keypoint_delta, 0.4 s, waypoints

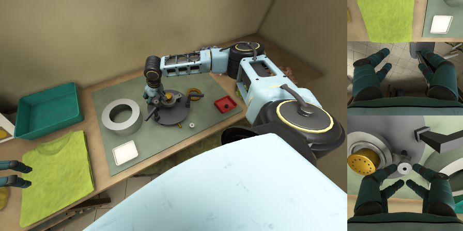R -102 533 420, -13 99 12, -76 -2 -64, 30, tips 18 -23 131, 19 23 131, -19 9 127, -19 -10 127. L -407 351 12, 2 100 1, 89 -3 46, 62, tips 19 39 131, 19 -39 131, -19 -39 131, -19 39 131. Base. Head -34 59. Camera 664, 0 86 51, 100 0 0

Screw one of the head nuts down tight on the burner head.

R504501512431499466532494424t500500501i500501500m500513503r500487503 L499500500505500503497501499t500500500i500500500m500500500r500500500 B500500500
